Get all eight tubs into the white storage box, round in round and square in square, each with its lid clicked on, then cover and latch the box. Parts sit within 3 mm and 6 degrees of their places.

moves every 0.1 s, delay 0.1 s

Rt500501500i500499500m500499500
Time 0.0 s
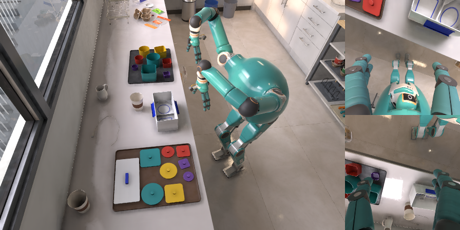C549 R533724581500600500542501409126t500425646i512574647m488574647e568684644 L540738489500600500457500590126t500575645i512426647m488426647e587693433

Rt500509500i500491500m500491500 L505500494
Rt500512500i500488500m500488500 L512500485
Rt500511500i500489500m500489500 L520500475
Rt500508499i500490499m500490499 L527500467
Rt500507500i500489500m500489500 L532500461
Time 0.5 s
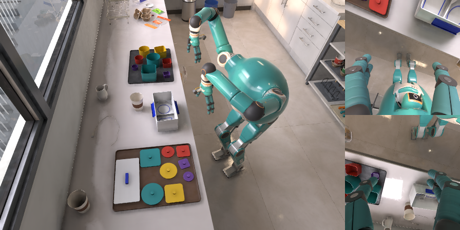C549 R533724581500600500542500409107t500437646i512561647m488561647e568684644 L546738481500600500457500590126t500575645i512426647m488426647e592694428

Rt500506500i500489500m500489500 L534500458e543504468
Rt500506500i500488500m500488500 L535500457e547504471
Rt500507500i500489500m500489500 L535500458
Rt500508500i500489500m500489500 L535500458
Rt500508500i500488500m500488500 L535500457
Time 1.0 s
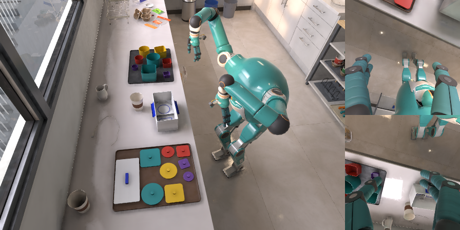C549 R533724581500600500542500409078t500448646i512543647m488543647e568684644 L567738456500600500457500590126t500575645i512426647m488426647e622699409

Rt500509500i500488500m500488500 L535500457
Rt500509500i500488500m500488500 L534500458
Rt500509500i500488500m500488500 L532500462
Rt500510500i500488500m500488500 L527500467
Rt500512500i500494500m500494500 L521500475
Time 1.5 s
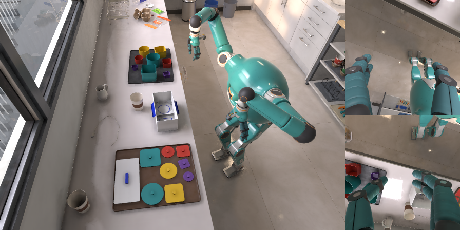C549 R533724581500600500542500409050t500460646i512527647m488527647e568684644 L584738436500600501457499590126t500575645i512426647m488426647e645703404

Rt500512500i500495500m500495500 L514500482
Rt500513500 L507500490
Rt500504499i500495499m500495499 L503500496
Rt500513495i500488496m500488496
Rt500505499i500497499m500497499
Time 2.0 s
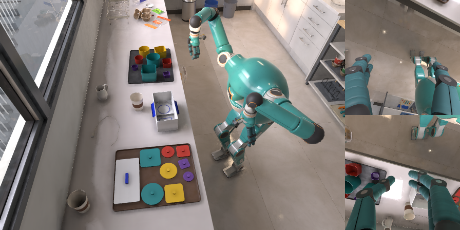C549 R533724581500600500542501409027t500475645i512520646m488520646e568684644 L590738429500600500457500590126t500575645i512426647m488426647e655705404

Rt500502501i500503501m500503501
B502500504
B508502513
Rt500499500 B517503525
Ri500501500m500501500 B525505538
